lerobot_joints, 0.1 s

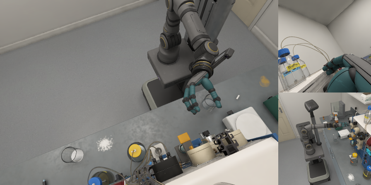R joints -95 -3 -14 97 65 -36 5, 231 504 1305, 11 99 -2, 94 -10 33, 63, tips 13 2 104, 18 77 105, 3 77 106. Torso joints 465. Camera 420 582 1719, -8 -41 -91, -93 36 -8
{"j1.pos": -95.3, "j2.pos": -3.4, "j3.pos": -14.2, "j4.pos": 97.1, "j5.pos": 65.4, "j6.pos": -35.8, "j7.pos": 5.2, "grip.pos": 78, "thumb_x.pos": 12.6, "thumb_y.pos": 1.5, "thumb_z.pos": 104.0, "index_x.pos": 18.0, "index_y.pos": 77.0, "index_z.pos": 105.3, "middle_x.pos": 3.2, "middle_y.pos": 77.4, "middle_z.pos": 105.5, "t1.pos": 464.9}

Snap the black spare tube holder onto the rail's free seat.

{"j1.pos": -95.3, "j2.pos": -4.0, "j3.pos": -14.1, "j4.pos": 97.7, "j5.pos": 65.3, "j6.pos": -35.8, "j7.pos": 5.1, "grip.pos": 78, "thumb_x.pos": 12.7, "thumb_y.pos": 1.6, "thumb_z.pos": 104.1, "index_x.pos": 17.9, "index_y.pos": 76.8, "index_z.pos": 105.1, "middle_x.pos": 3.2, "middle_y.pos": 77.7, "middle_z.pos": 104.7, "t1.pos": 464.9}
